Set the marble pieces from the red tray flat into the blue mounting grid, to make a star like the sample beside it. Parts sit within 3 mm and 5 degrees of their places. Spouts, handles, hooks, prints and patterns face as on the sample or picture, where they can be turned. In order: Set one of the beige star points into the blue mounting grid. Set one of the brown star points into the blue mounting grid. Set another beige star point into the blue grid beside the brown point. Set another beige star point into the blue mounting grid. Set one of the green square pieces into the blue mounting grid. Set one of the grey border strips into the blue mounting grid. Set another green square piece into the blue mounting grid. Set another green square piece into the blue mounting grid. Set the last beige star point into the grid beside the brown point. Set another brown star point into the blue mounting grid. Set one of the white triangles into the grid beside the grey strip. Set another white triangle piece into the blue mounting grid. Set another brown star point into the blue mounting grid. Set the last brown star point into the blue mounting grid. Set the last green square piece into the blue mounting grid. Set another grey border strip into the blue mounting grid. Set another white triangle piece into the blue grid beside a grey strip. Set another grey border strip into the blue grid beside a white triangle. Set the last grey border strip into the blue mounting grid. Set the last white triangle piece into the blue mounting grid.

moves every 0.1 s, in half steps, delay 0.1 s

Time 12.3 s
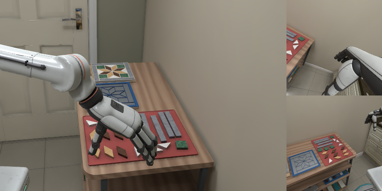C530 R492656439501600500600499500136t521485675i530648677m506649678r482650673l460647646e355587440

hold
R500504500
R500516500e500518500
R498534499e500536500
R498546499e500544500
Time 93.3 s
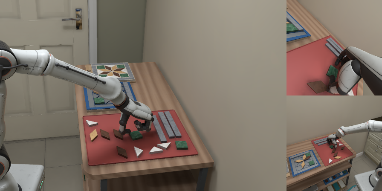C530 R505717542501600500591499542027t524533655i524601657m509562605r486557594l470555585e398607475

R498512499
R498506499
R498504499
hold
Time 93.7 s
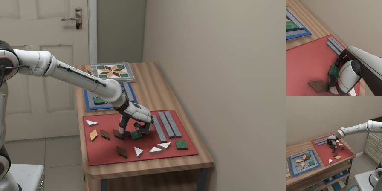C530 R505719543501600500591499542027t524533655i524601657m509562605r486557594l470555585e399607476

hold
hold
Rt500507500i500495500
hold
Ri500495500
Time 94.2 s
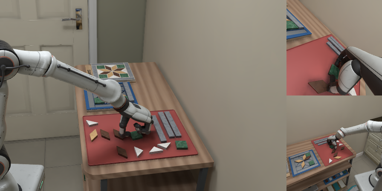C530 R505720543501600500591499542023t524536655i524598657m509562605r486557594l470555585e399607476

Rt500500499i500498499
Rt500503498i501496498m500500498r500500498l500501498
Rm500500496r500500496l500501497
Ri501496499m500500495l501500496
Rt501505499m500500495r500500496l501501496
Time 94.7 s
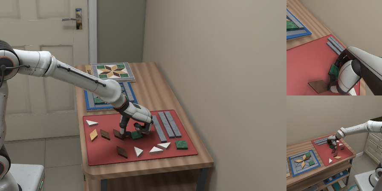C530 R505719543501600500591499542023t524536655i524597656m509562602r486557591l470556582e399607476

R500494497t501506498i501495498m500500496r500500496l501501496
R500490497i501494498m500500496r500500496
R497480500t500507498m500500496r499501496l500501497
R495466503i500493498m500500496r499501496l500501497
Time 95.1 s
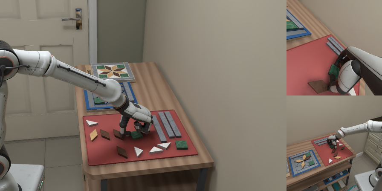C530 R505718542500600500591500542022t524536655i524597656m509562597r486557587l470557578e398607475

R491460514m500500496r500501496l500501497
R484464526500502500500i501493498m500500496r500501496l500501497
R474472541500504500500
R466480557500504500500m500501497r499502498l500501498
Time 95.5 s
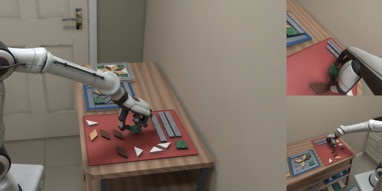C530 R502711547501600500591499541022t524536655i524597657m509562592r486558582l469558574e395607475

R459490569500504500500
R454496578500504500500
R450498586502506501500m500501499r500502498
R450498586502506501500
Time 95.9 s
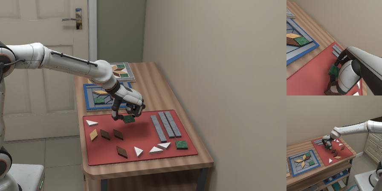C530 R493709563501600500593499537023t524536655i524597657m509563589r486560580l469559573e395607479

R450498586502504501500
R450498586500504500500
R452500584500506500500
R450498586502506501500
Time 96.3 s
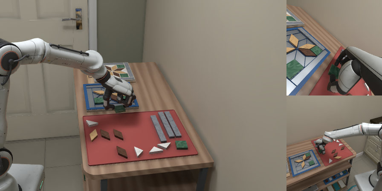C530 R482709583501600500594499533023t524536655i524597657m509564589r486561579l469559572e397610489

R452498584502504501500
R450498586502504501500
R450498586502506501500
R452498584503506500500
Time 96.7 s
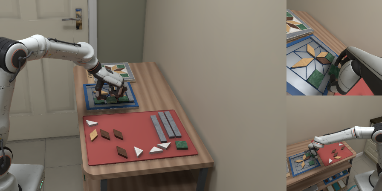C530 R471709603500600500596500529023t524536655i524597657m509564589r486561579l469559572e398614501

R450498586503504500500
R450498586500504500500
R455502580500504500500
R460506571502504501500
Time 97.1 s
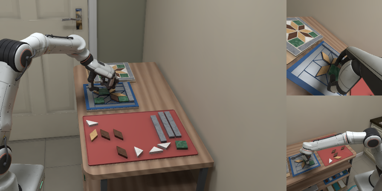C530 R460709622501600500597499524023t524536655i524597657m509564589r486561579l469559572e397622515

R468506554502504501500
R477506541
R483508527
R489508517503500500500
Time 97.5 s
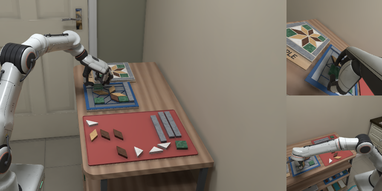C530 R454711634500600500598500522023t524536655i524597657m509564589r486561579l469559572e397628523

R494506508
R497502503
hold
Rt502508497
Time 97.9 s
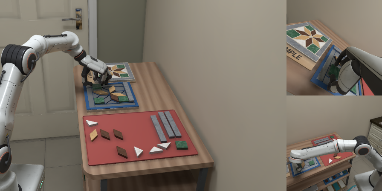C530 R452713636500600501598499522023t524536655i524597657m509564589r486561579l469559572e396629524

hold
R500498497500502500500
hold
hold
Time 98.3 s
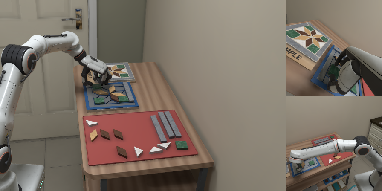C530 R452713636500600501598500521023t525536655i524597657m509564589r486561579l469559572e396629524

R500500497
R500504497
R500508497
R500510497t500507497
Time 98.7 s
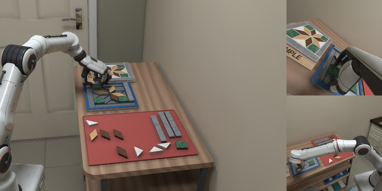C530 R452714636500600501598500521023t525536655i524597657m509564589r486561579l469559572e396629524

R500510497
R498510499
R498506499
R500502497
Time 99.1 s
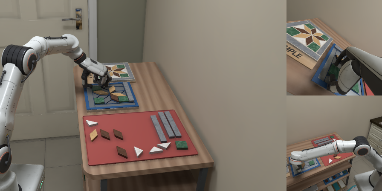C530 R452717636500600501598500521023t525536655i524597657m509564589r486561579l469559572e396630525

R500500497
hold
hold
Rt500504499i500496499
Rt500500501i500499500
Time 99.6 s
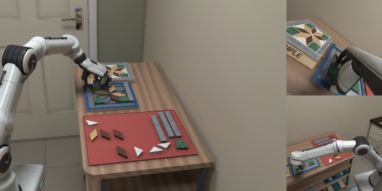C530 R452717636500600501598499521023t525536655i524597657m509564589r486561579l469559572e396630525

Rt500499500i500501500
Rt500498500i500502500
Rt500497499i500503500
Rt500497500i500503500
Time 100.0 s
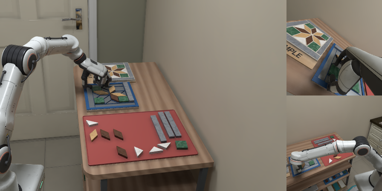C530 R452717636500600501598500521026t524534655i524599657m509564589r486561579l469559572e396630525

Rm500499504r500499502l500499502
Rt499499500m500498509r500495505l500499505
Rm500497511r500499507l500498505
Rm500499510r500499505l501498508
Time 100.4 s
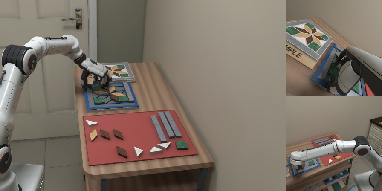C530 R452717636500600501598500521028t524532655i524601657m509562597r486558584l469558577e396630525

R500494497m500500507r500502507
R500488497m500501505l500500504
R500482497r500500503l501500502
R501478493r500499502l501500502
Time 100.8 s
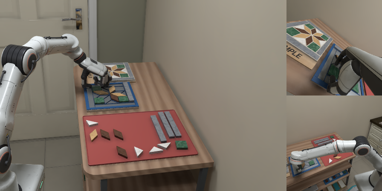C530 R452715635500600501598499521028t523532654i524601657m509562605r486559591l469557582e396629524

R501478480500504500500r500499502
R502482466500506500500l500499501
R503484448500510500500r500499502l500499501
R505488431500514500500
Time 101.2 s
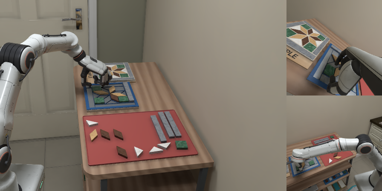C530 R453711629500600501599499516028t523532654i524601657m509562605r486558593l469556584e396625519

R506492414500518500500
R506496404497520500500
R507498400497520500500
R508500395497522500500
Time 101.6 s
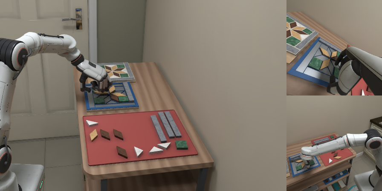C530 R454710609501600502600499502028t523532654i524601657m509562605r486557594l469555585e393616506

R508500393497522500500
R508498395497522500500
R508498395497522500500
R508498395497522500500
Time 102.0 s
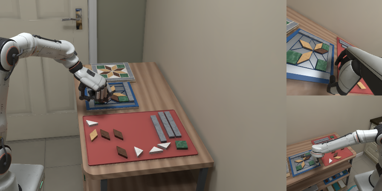C530 R456710586501600502599500486028t523532654i524601657m509562605r486557594l469555585e391610492

R508500395497522500500
R507500394497522500500
R508500395497522500500
R510498397497522500500
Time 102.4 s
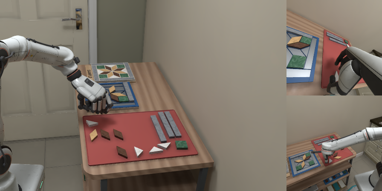C530 R458710563501600502595500470028t523532654i524601657m509562605r486557594l469555585e387606479

R509502407497520500500
R509508417497518500500
R507512431497516500500
R503516446497512500500
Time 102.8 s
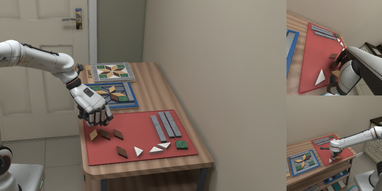C530 R460712547501600502591500458028t523532654i524601657m509562605r486557594l469555585e384605471

R499516460497508500500
R499514473
R500510484497502500500
R499506492
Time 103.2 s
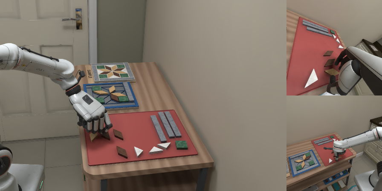C530 R460715539501600501589500454028t523532654i524601657m509562605r486557594l469555585e383605468

hold
hold
hold
R500502500t501507500i500496499
R500506500500502500500
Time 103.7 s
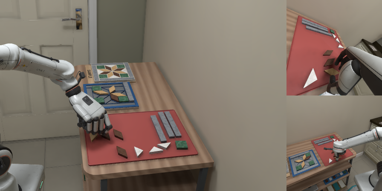C530 R460716539500600500589500454027t524533655i524600657m509562605r486557594l469555585e383605469

R500508497i500495500
R500510497t500499500i499500500
R500512497t499500499i500498499m500500499r500500499l501500499
R501512498t499499500i500498500m500500501r500500501l501500500
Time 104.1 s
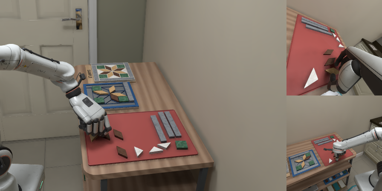C530 R460718539500600500588500453021t524537654i524597656m509562605r486557593l469555585e384605470

R501508498i500498500m500500501r499500500
Rt500502500i500496500m500500498r500500498l500500498
R498500499t501500500i500499500m499500500r499500500l500501500
Rt501503499i501497499m500500499r500500499l500500499
Rt500501500i500501500m500500502r500500502l500500501
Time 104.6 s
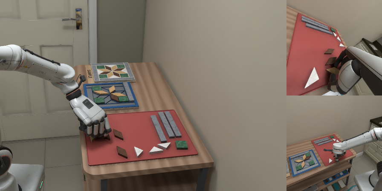C530 R460720539500600500588500453017t524539654i525593656m509562604r486557593l470556584e385605471

hold
R500498497t500501501i500498501r500500501
Rt500504501i500496501
R500496497i500495500
Rt500504500i500495500
Ri500495500
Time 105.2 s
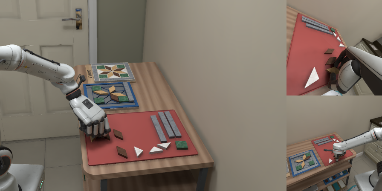C530 R460719539500600500588500453012t524543655i524591657m509562605r486557594l469556584e384605470

Rt500499499i500498499
Rt501502498i501496498m500500497r500500498l501500498
Rt501505497i501494497m500499495r500500496l501501496
Rt501506497r500500496
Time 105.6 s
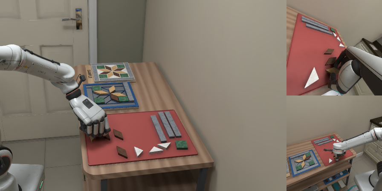C530 R460719539500600500588500453012t524542655i525589657m509562604r486557593l470556583e384605471

Rt500508497i501493497m500500495r500500496l501501496
Rm500500495r500500496l501501497
Rr500501496l501501497
Rm500500496r500501496l500501497
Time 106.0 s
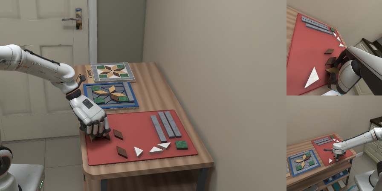C530 R460719539500600500588500453012t524542655i525589657m509561597r486557587l470557578e384605471

R501494498m500500496r500501496l500501497
R500488500
R500474503m500501496r500501496l500501497
R501464508
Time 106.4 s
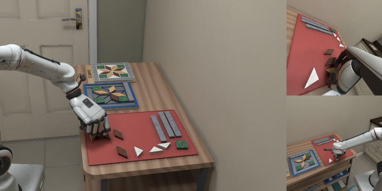C530 R460718539500600500588500453012t524542655i525589657m509561593r486558583l470558575e384605470

R504464524
R507470539500502500500t501508497m500502498r499502498l500501499
R507480558
R507486573500502500500
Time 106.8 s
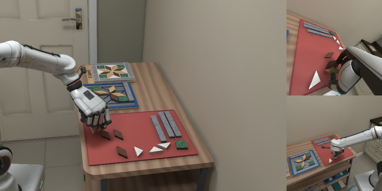C530 R461711544501600500588500452013t524542655i525589657m509563590r486559581l469559573e385605472

R508492584500502500500
R512498593502504501500
R513500598
R513500598503502500500
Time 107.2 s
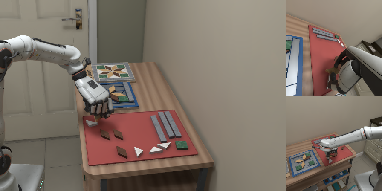C530 R463709566500600500586500450013t524542655i525589657m509564589r486560580l469560573e393610492

R511498597503502500500
R511498597503504500500
R513498598
R512500595503502500500
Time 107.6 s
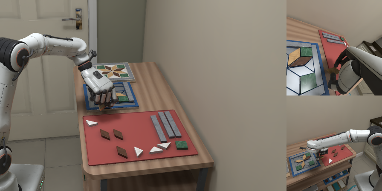C530 R466709588500600500585500447013t524542655i525589657m509564589r486560580l469560573e399620511

R511502584503502500500
R510506573
R507508558503500500500
R505508541
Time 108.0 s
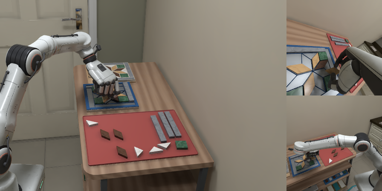C530 R468711607500600500584500446013t524542655i525589657m509564589r486560580l469560573e403632525

R503506525
R501506514
R501504506501502498500
hold
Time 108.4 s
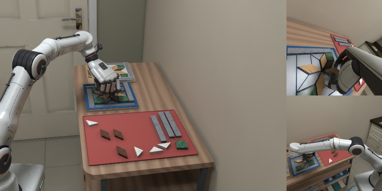C530 R469713612500600500584500446013t524542655i525589657m509564589r486560580l469560573e404636529

hold
hold
hold
R501500498
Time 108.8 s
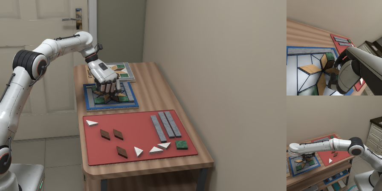C530 R469713612500600500584500445013t524542655i525589657m509564589r486560580l469560573e404636529

R503502497
R503506497
R500508497
R498508499
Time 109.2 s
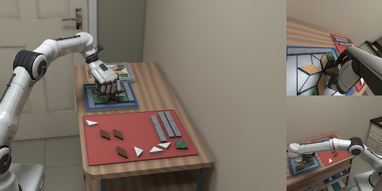C530 R469715612500600500584500445013t524542655i525589657m509564589r486560580l469560573e404636529

R498506499
R498504499
R500502497
hold
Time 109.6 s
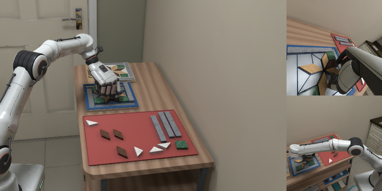C530 R469716612500600500584500445013t524542655i525589656m509564589r486560580l469560573e404637529

hold
Rt501506498i501495498
Rt500502499i500498499
Rt500499500i500501500
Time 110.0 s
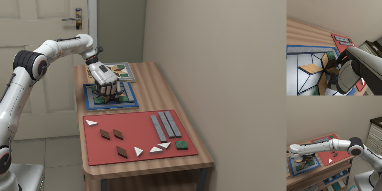C530 R469716612501600500584500445014t525542655i525589656m509564589r486560580l469560573e404636529

R498500499i500502500
Rt500498500i500503501
Rt500497500i500504501
Ri499504501
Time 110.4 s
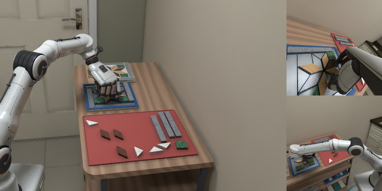C530 R469716612500600500584500445016t524540655i525590656m509564589r486560580l469560573e404637529

hold
Ri499503501
Ri499503501
hold
R500494497r501500500l499500500
R500486497
R501480493500498500500m500500501r500500501l500500501
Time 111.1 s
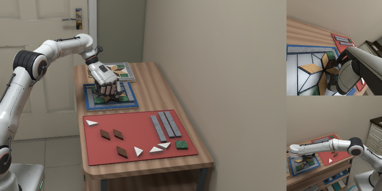C530 R469716612500600500584500445020t524538655i524594656m509564589r486560580l468560573e404636529

R503476487t500501500m500499507r500497504l502498504
R504478473502494501500i500499500m500497510r499498509l503495506
R509482458502490501500m500498511r500499506l501498505
R512486438501486498500m500500508r500499504l500499503
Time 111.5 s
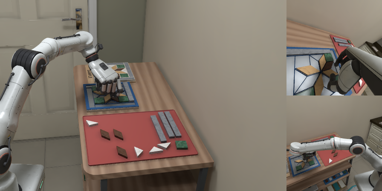C530 R470711608500600501586500448018t525539655i524594657m509562597r486558586l470556577e403630523

R516490420498482499500m500500506r500500503l500500502
R518494406500480500500m500500504l500500502
R520496397500478500500r500500503l501500502
R521498393500476500500r500500503l501500502
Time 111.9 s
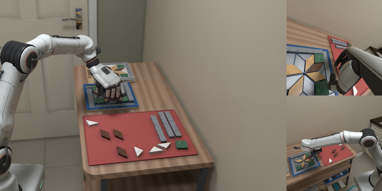C530 R474710590500600501592500461017t525539655i524594657m509561605r486558590l469556580e400616504

R522498391498476499500r500500503l500500502
R522498394498478499500r500500503l500500503
R522498394498478499500
R522498394498476499500
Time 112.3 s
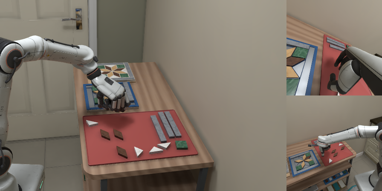C530 R479710567500600501598500479017t525539655i524594657m509561605r486557593l469556583e394608484

R521498393498476499500l501499501
R521498396500478500500
R522498397500478500500
R522498397498478499500
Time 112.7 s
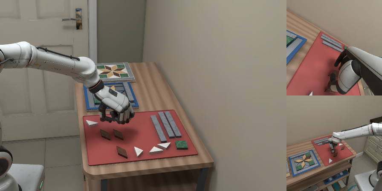C530 R485710544500600501600500498017t525539655i524594657m509561605r486557594l470555585e384605468

R521500396498478499500
R519504407498480499500
R516508420498482499500
R512514438498486499500
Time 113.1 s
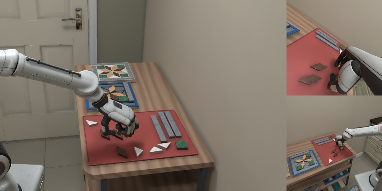C530 R489711523500600501599500515017t525539655i524594657m509561605r486557594l470555585e376605462

R508516455498492499500
R507518469498494499500
R504516480
R500510490
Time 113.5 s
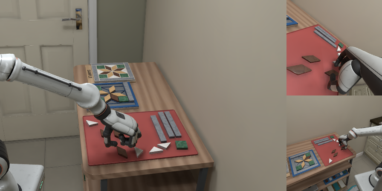C530 R491715514501600500598499522017t525539655i524594657m509561605r486557594l470555585e376605462

R499502494500500500500
R500500497
hold
hold
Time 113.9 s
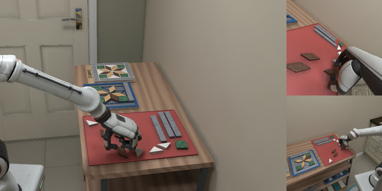C530 R492716513501600500597499522017t525539655i524594657m509561605r486557594l470555585e376605463

hold
R498506499
R498512499
R500516500500498500500
